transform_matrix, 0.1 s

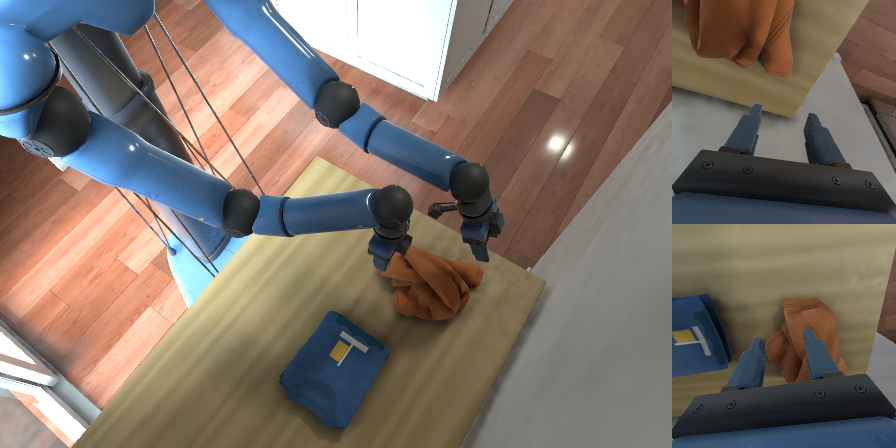R 602 -5 145, 0 0 -100, 4 100 0, 49. L 787 120 150, 37 3 -93, -7 100 0, 55. Base. Camera 757 -416 1135, -26 38 -89, 87 49 -5
right matrix: -0.999 0.039 -0.003 0.602 0.039 0.999 0.002 -0.005 0.003 0.002 -1.000 0.145; gripper: 0.049
left matrix: -0.927 -0.068 0.370 0.787 -0.062 0.998 0.029 0.120 -0.371 0.004 -0.929 0.150; gripper: 0.055
base: 0.000 0.000 0.000

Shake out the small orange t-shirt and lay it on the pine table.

right matrix: -0.999 0.040 -0.003 0.602 0.040 0.999 0.002 -0.005 0.003 0.002 -1.000 0.125
left matrix: -0.927 -0.068 0.369 0.787 -0.062 0.998 0.029 0.120 -0.370 0.004 -0.929 0.130
